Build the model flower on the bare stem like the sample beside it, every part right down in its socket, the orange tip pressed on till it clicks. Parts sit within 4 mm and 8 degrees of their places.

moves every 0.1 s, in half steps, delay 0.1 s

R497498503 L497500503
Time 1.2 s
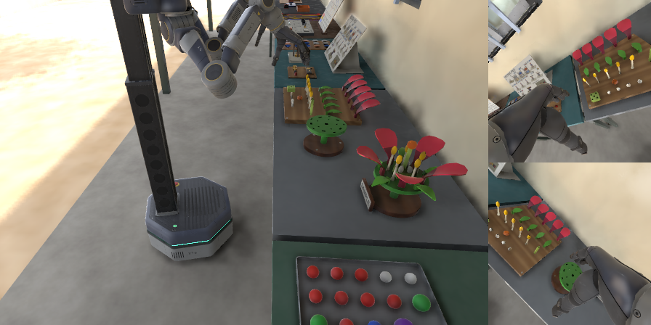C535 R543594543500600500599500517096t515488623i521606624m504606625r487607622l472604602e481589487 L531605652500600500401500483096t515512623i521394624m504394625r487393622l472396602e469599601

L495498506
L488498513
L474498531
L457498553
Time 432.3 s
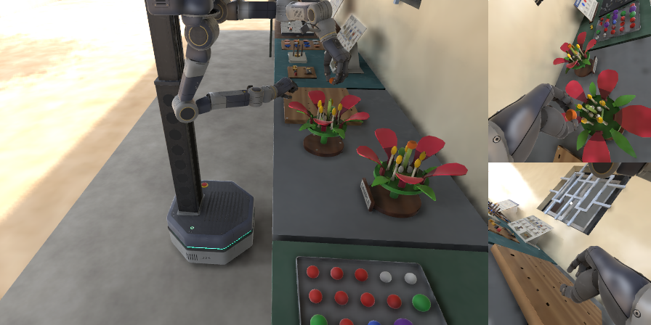C535 R557647596563564544551423539015t515526625i515568625m507543574r490540566l478539559e441635534 L581606523498600500439499580018t515469624i524438626m506435626r490459559l478460554e547563620

L486516462
L489522476
L494524486
L497524497
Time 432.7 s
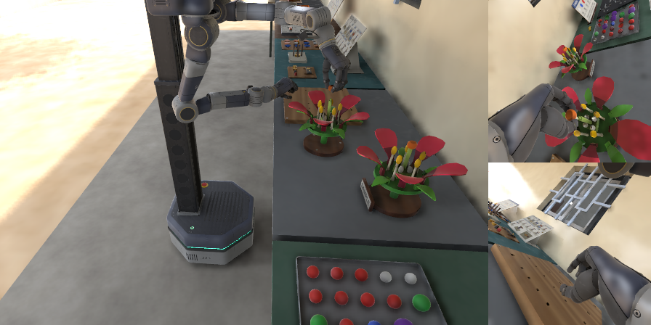C535 R557647596563564544551423539015t515526625i515568625m507543574r490540566l478539559e441635534 L579609517498600499439499580018t515469624i524438626m506435626r490459559l478460554e545565615

L497518500
L499510501
L496506502
hold
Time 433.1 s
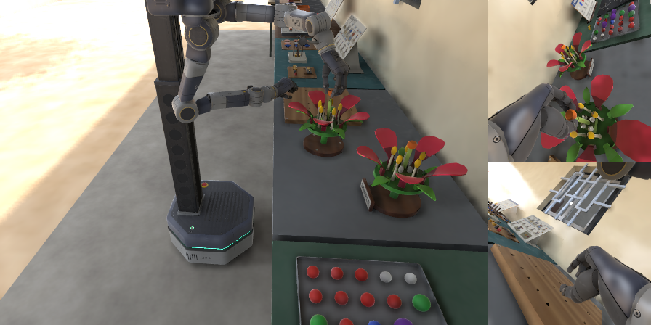C535 R557647596563564544551423539015t515526625i515568625m507543574r490540566l478539559e441635534 L579613517498600499439499580018t515469624i524438626m506435626r490459559l478460554e545567614

hold
L499498501
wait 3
R497500503 L497498503
L497498506
R499500504
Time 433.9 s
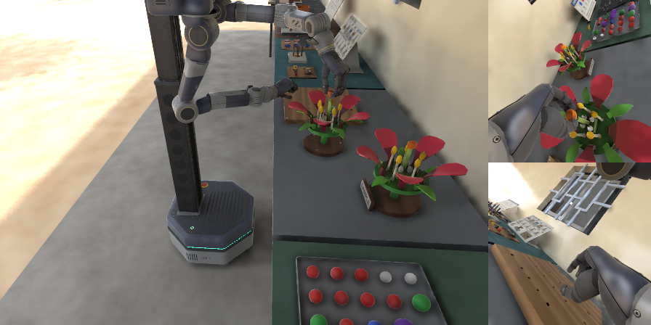C535 R557647596563564544551423539015t515526625i515568625m507543574r490540566l478539559e441635534 L579613517498600499439499580018t515469624i524438626m506435626r490459559l478460554e545567614

hold
hold
R497500500
hold
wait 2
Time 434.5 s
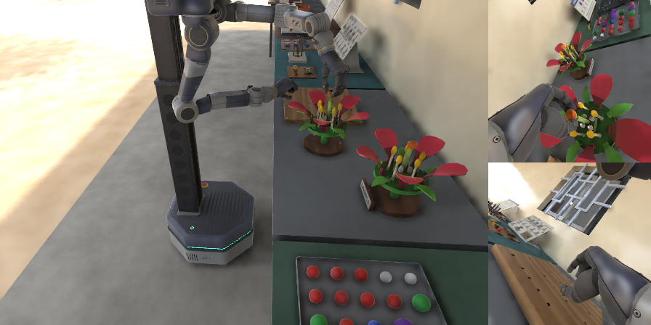C535 R557648597563564544551423539015t515526625i515568625m507543574r490540566l478539559e441635534 L579613517498600499439499580018t515469624i524438626m506435626r490459559l478460554e545567615

hold
L499500501
L500502500500500503500
L500504500503500506500
L500506500506500508500
L500506500504500507500
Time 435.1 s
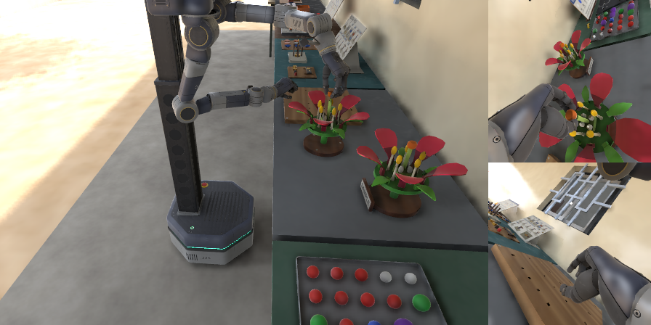C535 R557648597563564544551423539015t515526625i515568625m507543574r490540566l478539559e441635534 L579614517495600501439496579018t515469624i524438626m506435626r490459559l478460554e545568613

L500504500502500504500
hold
hold
hold
hold
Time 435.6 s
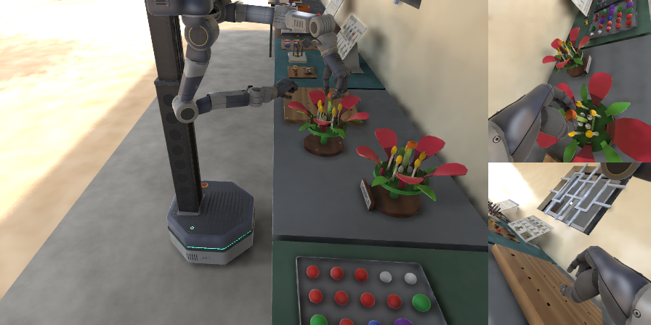C535 R557648597563564544551423539015t515526625i515568625m507543574r490540566l478539559e441635534 L580615517492600502440493579018t515469624i524438626m506435626r490459559l478460554e544568611

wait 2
L497498503
L499500504
L499502504
L497504503
L497506500
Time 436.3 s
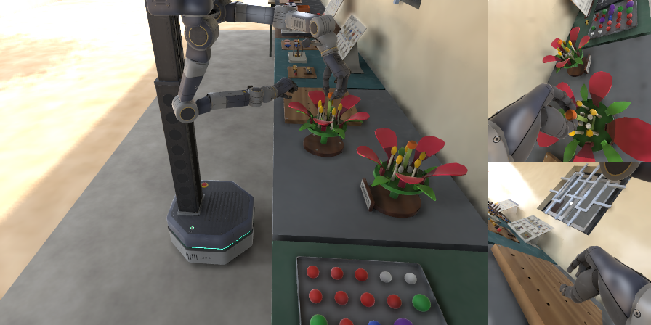C535 R557648597563564544551423539015t515526625i515568625m507543574r490540566l478539559e441635534 L580616517492600502440493579018t515469624i524438626m506435626r490459559l478460554e544568612

L497506500
L497504503
hold
hold
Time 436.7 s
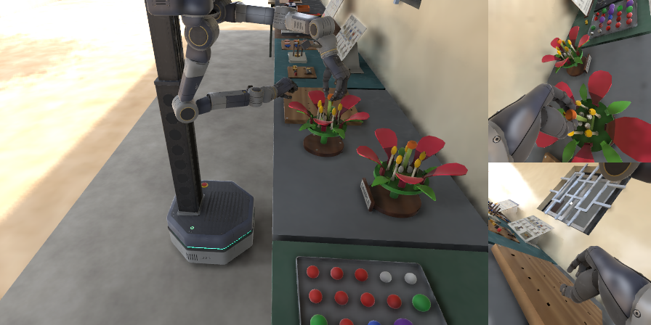C535 R557648597563564544551423539015t515526625i515568625m507543574r490540566l478539559e441635534 L580617517492600502440493579018t515469624i524438626m506435626r490459559l478460554e544569612

L497498500
hold
hold
hold
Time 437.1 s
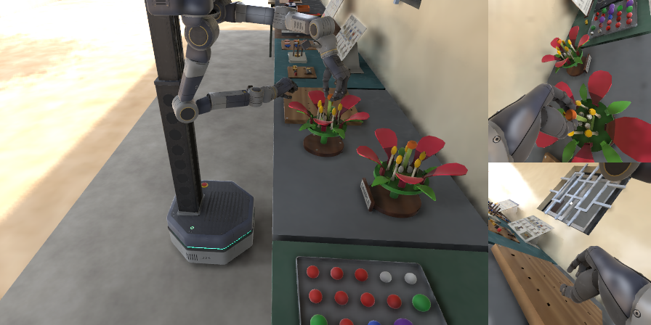C535 R557648597563564544551423539015t515526625i515568625m507543574r490540566l478539559e441635534 L580617517492600502440493579018t515469624i524438626m506435626r490459559l478460554e544569611

L497502503
L497504503
hold
hold
hold
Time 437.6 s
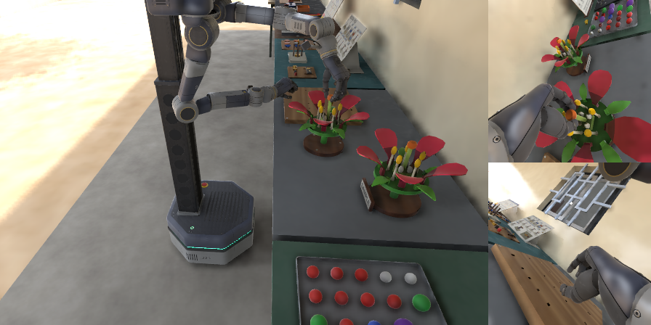C535 R557648597563564544551423539015t515526625i515568625m507543574r490540566l478539559e441635534 L580618517492600502440493579018t515469624i524438626m506435626r490459559l478460554e544569612

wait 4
Lt500497499i500501499m500502499
Lt500501500i500501500m500501500
Lt500501500i500498500m500498500
Lt500502500i500497500m500497500
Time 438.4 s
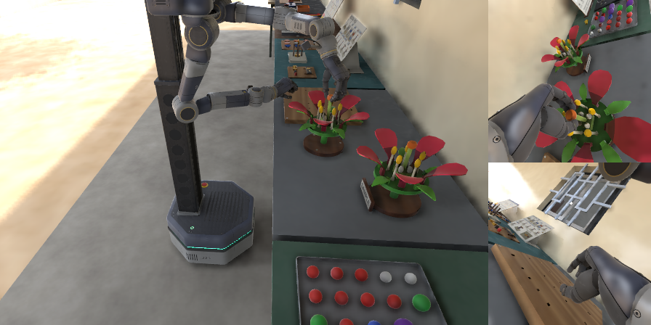C535 R557648597563564544551423539015t515526625i515568625m507543574r490540566l478539559e441635534 L580618517492600502440493579019t515471624i524437625m506435626r490459559l478460554e544569612

Lt500503500i500495500m500496500
Lt500505500i500494500m500496500r500500502l500500501
Li500496500m500498500r500502503l501501502
Lr500502503l501502503
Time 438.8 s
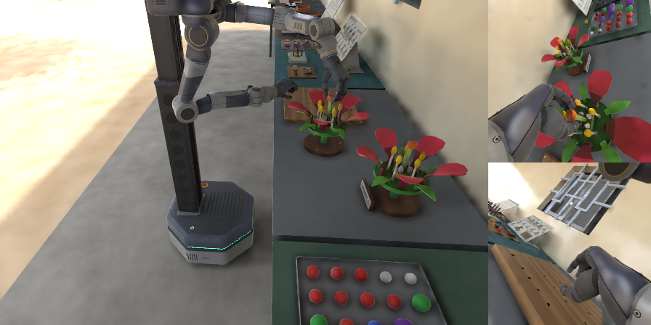C535 R557648597563564544551423539015t515526625i515568625m507543574r490540566l478539559e441635534 L580618517492600502440493579027t515474624i524432625m506431626r490459559l478460554e544569612

Lr500502503l501501503
Lr500500502
Lr500500502l500500502
hold
L499492501r500500502
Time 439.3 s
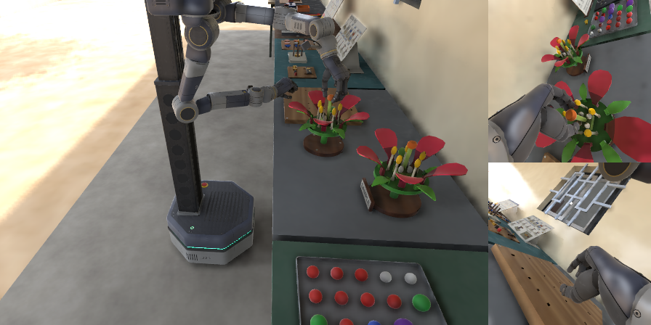C535 R557648597563564544551423539015t515526625i515568625m507543574r490540566l478539559e441635534 L580618517492600502440493579031t514476624i524431625m506430626r490461564l479462558e544569612

L499484501l500499501
L496468502r500499501e501478499
L496450502
L494448503500500497500
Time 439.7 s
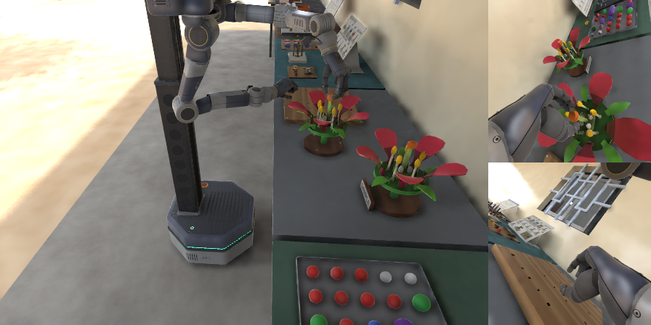C535 R557648597563564544551423539015t515526625i515568625m507543574r490540566l478539559e441635534 L580613517492600502440493579031t514476624i524431625m506430626r490460566l479461559e544567612

L486466506498500493500
L482486508497500492500
L482496508497500492500
L483504506497500492500
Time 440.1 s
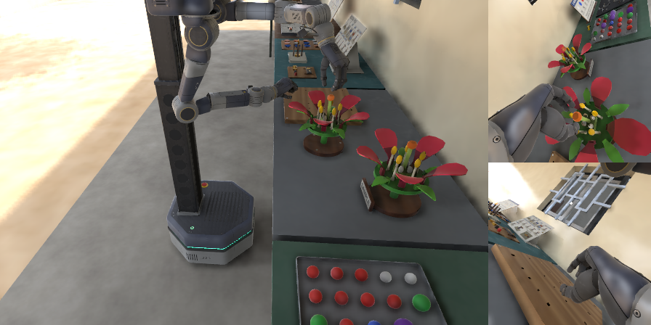C535 R557648597563564544551423539015t515526625i515568625m507543574r490540566l478539559e441636534 L577607518497600501439497579031t514476624i524430625m506430626r490460566l479461559e545563614

L489512506
L494514503
L497510500
hold
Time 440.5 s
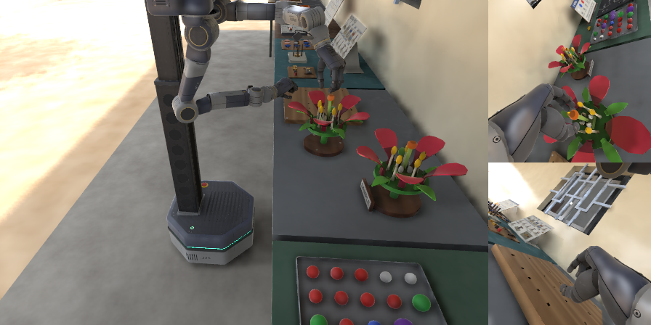C535 R557648597563564544551423539015t515526625i515568625m507543574r490540566l478539559e441636534 L576609518500600500439500579031t514476624i524430625m506430626r490460566l479461559e546564617

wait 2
Lt505498500i500496501
Lt529484497i502477500m500488503r500501505l500500501
Lt548465485i502454493m500458502r498491535l499500516
Lt545448468i502438475m499440492r494449554l492479540
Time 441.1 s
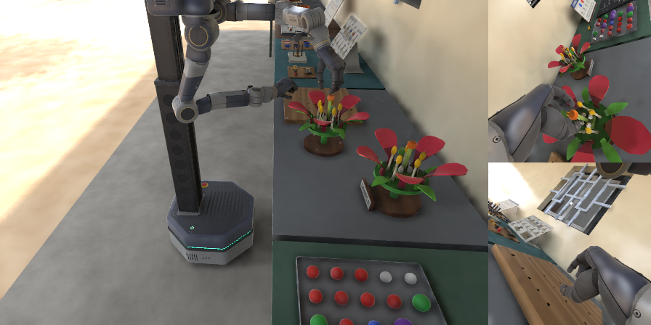C535 R557648597563564544551423539015t515526625i515568625m507543574r490540566l478539559e441636534 L576610518500600500439500579032t524472625i524423626m506428627r490460567l478461560e546565617

Lt519441457m498435474r493405530l482435536
Lt495454464i500477482r495412499l481420507
Lt486474480i500493493m499481485l487445488
Lt492491494i500504504m499497497l497484491
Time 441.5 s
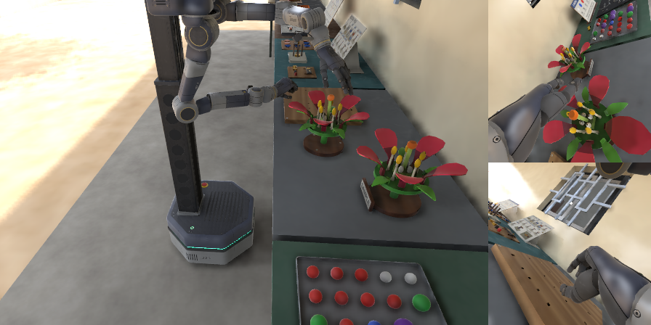C535 R557648597563564544551423539015t515526625i515568625m507543574r490540566l478539559e441636534 L576610518500600500439500579034t568407581i526362603m505353608r483375613l462402602e546565617

Lt498504506i498541519m500520514r500506504l499499499
Lt497517517i495585503m500578518r503554517l502518511
Lt487527522i495587461m501605480r506594490l513561506
Lt478529519i497551445m501580444r506585450l519576474
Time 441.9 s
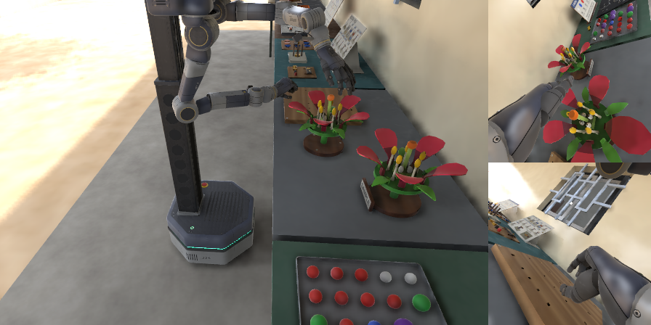C535 R557648597563564544551423539015t515526625i515568625m507543574r490540566l478539559e441636534 L576610518500600500439500579000t559405583i524408620m504380623r484379615l459388595e546565617

Lt481519510i499512462m501532445r504543443l513553452
Lt487508503r501508468l508516461
Lt496504501i500499496m500499493l503500486
Lt499503502m500499497r500499494l501499495
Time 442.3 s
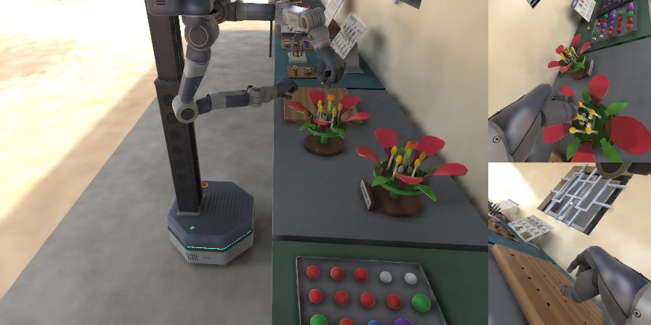C535 R557648597563564544551423539015t515526625i515568625m507543574r490540566l478539559e441636534 L576610518500600500439500579000t536432601i521458565m506460567r490464564l477463560e546565617

L497502503t500503501i500500499
L497510503
L499520501t500501499l500500499
L499528501t499500499e500508500
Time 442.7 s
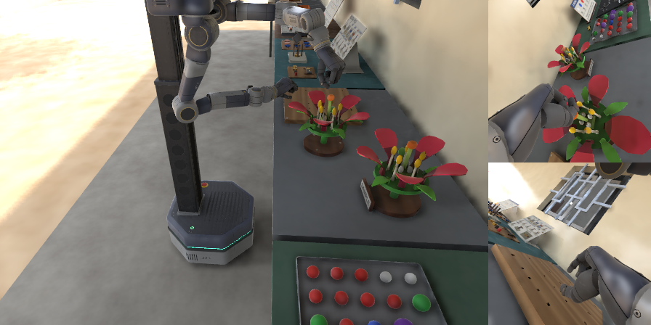C535 R557648597563564544551423539015t515526625i515568625m507543574r490540566l478539559e441636534 L576611518500600500439500579000t535435602i521458563m506460564r490463559l478462555e546565617

L499532501
L497534503
L497530503
L497522500
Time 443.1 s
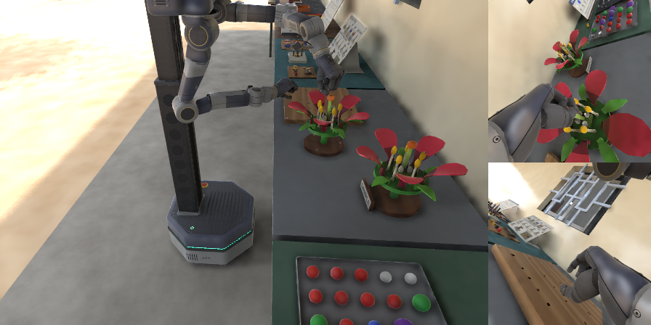C535 R557648597563564544551423539015t515526625i515568625m507543574r490540566l478539559e441635534 L576618519500600500439500579000t535435602i521458563m506460564r490463559l478462554e546568617

L499520501
L497518503
L497516503
L497522503
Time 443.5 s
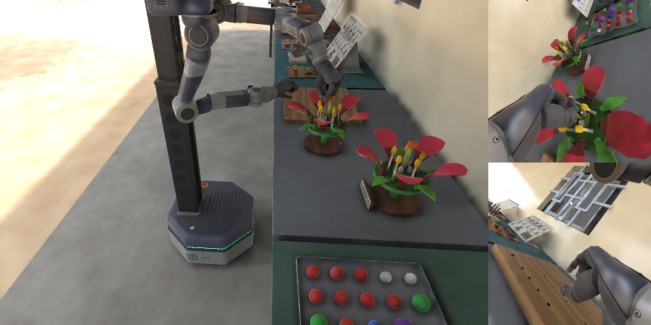C535 R557648597563564544551423539015t515526625i515568625m507543574r490540566l478539559e441635534 L576622518500600500439500579000t535435602i521458563m506460564r490463559l478462554e546571617

L499522504
L497522506m500500501
hold
hold
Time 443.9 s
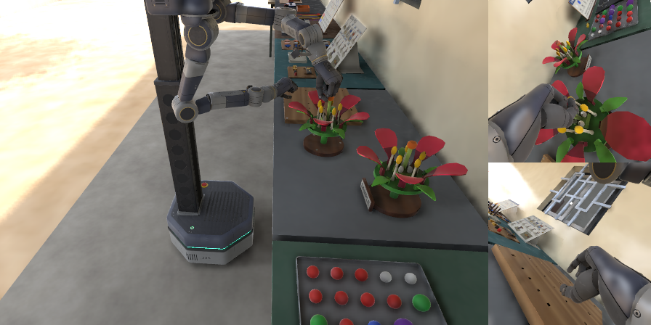C535 R557648597563564544551423539015t515526625i515568625m507543574r490540566l478539559e442635534 L576622518501600498439502580000t535435602i521458563m506460563r490463559l478462554e546571617

hold
L496530507m500500501
L496538507
L496546507
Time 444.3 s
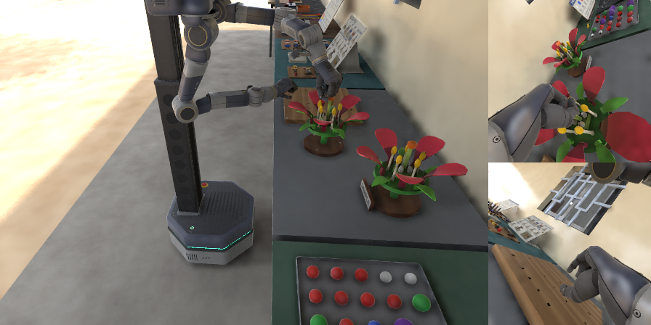C535 R557647597563564544551423539015t515526625i515568625m507543574r490540566l478539559e442635534 L576623518502600497440503580000t535435602i521458563m506460563r490463559l478462554e546572617

L496552507
L496556510
L496560510m500499502
hold
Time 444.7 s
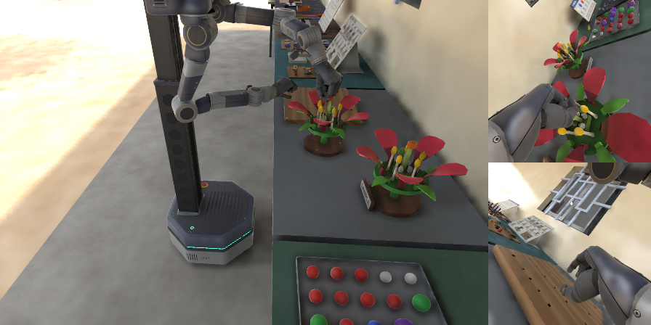C535 R556647597563564544550423540015t515526625i515568625m507543574r490540566l478539559e442635534 L576623517504600496440506580000t535435602i521458563m506461563r490463559l478462554e545573617

hold
L495560512m499499503
Lm499498503
hold
hold
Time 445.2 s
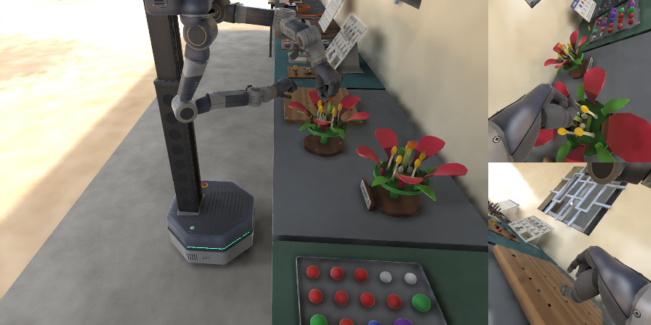C535 R556647597563564544550423540015t515526625i515568625m507543574r490540566l478539559e442636534 L576623517504600496440506580000t535435602i521458563m505460563r490463559l478462554e546573617

L496564510m500499503
L496568510e496518496
L495570512
L495572512
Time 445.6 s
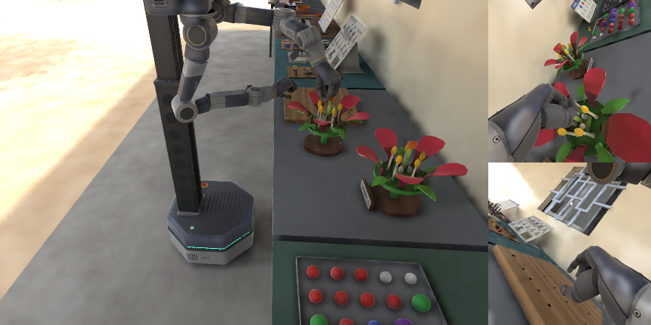C535 R556647597563564544550423540015t515526625i515568625m507543574r490540566l478539559e442635534 L576623517505600495440507580000t535435602i521458563m505459563r490463559l478462554e546572618

Lm501499504
hold
L496572513
Lm500500503
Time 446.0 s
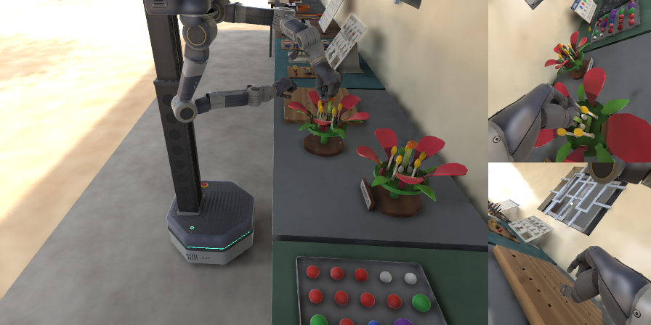C535 R556647597563564544550423540015t515526625i515568625m507543574r490540566l478539559e442636534 L576623517505600495440507580000t535435602i521458563m506459564r490463559l478462554e546572617

hold
hold
hold
L495572514m499500502
L495572517
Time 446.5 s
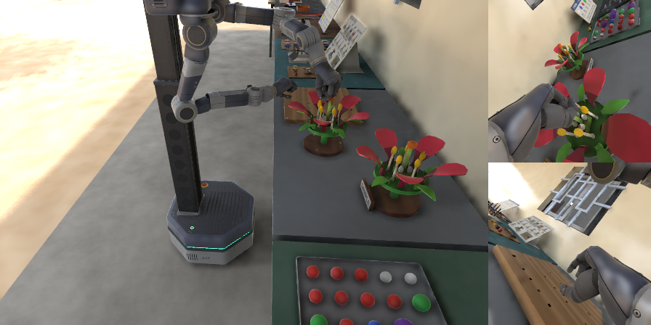C535 R556647597563564544550423540015t515526625i515568625m507543574r490540566l478539559e442636534 L576623517505600495440508580000t535435602i521458563m506460565r490463559l478462554e546572618

L495572517
hold
L495572514m500499501
hold
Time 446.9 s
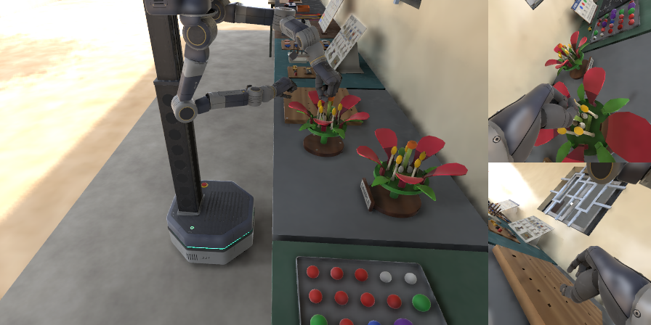C535 R556647597563564544550423540015t515526625i515568625m507543574r490540566l478539559e442636534 L576623518505600495440508579000t535435602i521458563m505460565r490463559l478462554e546572618

hold
hold
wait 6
Lm501500501
hold
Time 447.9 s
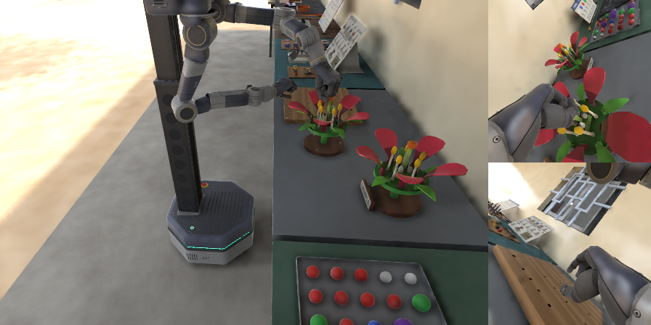C535 R556647597563564544550423540015t515526625i515568625m507543574r490540566l478539559e442636534 L576623518505600495440507580000t535435602i521458563m505460564r490463559l478462554e546572618

L495560512
L496550510
L497536509
L497520509
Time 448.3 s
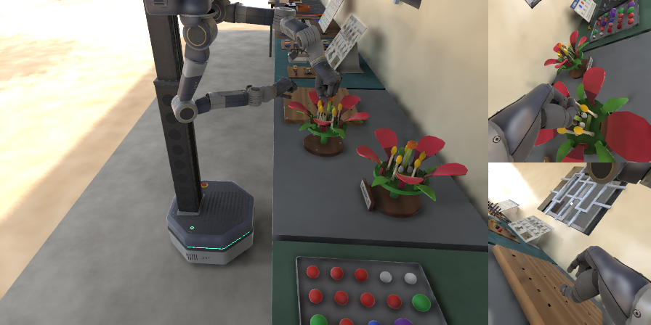C535 R556647597563564544550423540015t515526625i515568625m507543574r490540566l478539559e442636534 L576623518504600496440505580000t535435602i521458563m506460564r490463559l478462554e546572618

L497506506m499499500
L497490503
L496470502e500480494
L496456502e501470496
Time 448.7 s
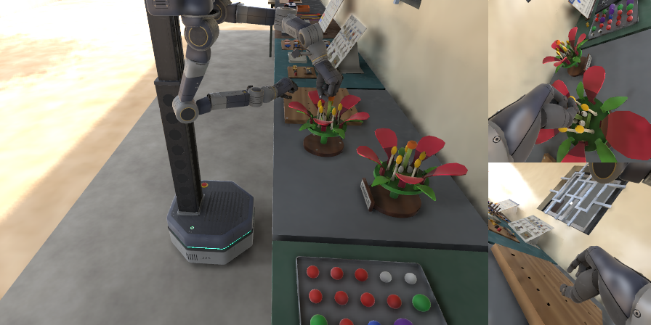C535 R557648597563564544551423539015t515526625i515568625m507543574r490540566l478539559e442636534 L576621519500600500439500579000t535435602i521458563m505459564r490463559l478462554e546570617

L493452502
L496456502m500501500
L499468501
L499480501
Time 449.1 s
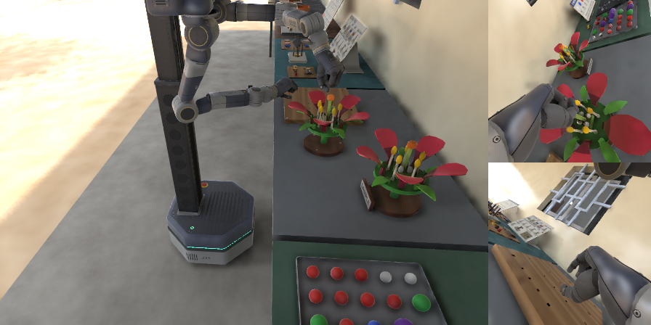C535 R557647597563564544551423539015t515526625i515568625m507543574r490540566l478539559e441635534 L576611518500600500439500579000t535435602i521458563m505460564r490463559l478462554e546565617

L499490501
hold
hold
hold
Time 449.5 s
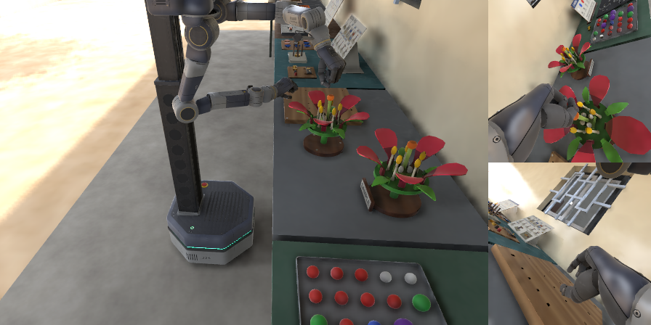C535 R557647597563564544551423539015t515526625i515568625m507543574r490540566l478539559e441635534 L576609518500600500439500579000t535435602i521458563m505460564r490463559l478462554e546564617

hold
hold
L499504501
hold
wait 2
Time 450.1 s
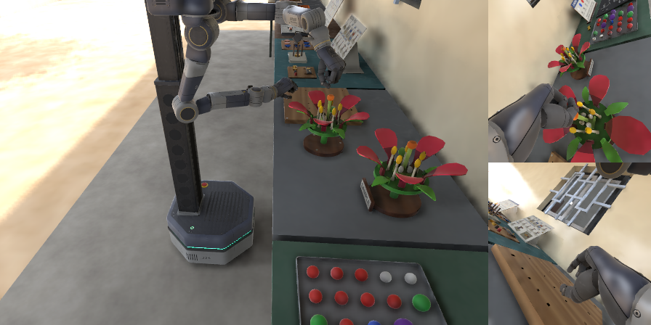C535 R557648597563564544551423539015t515526625i515568625m507543574r490540566l478539559e441635534 L576610518500600500439500579000t535435602i521458563m505460564r490463559l478462554e546564617

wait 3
L494506503
L493514504
L496524504
L499530504
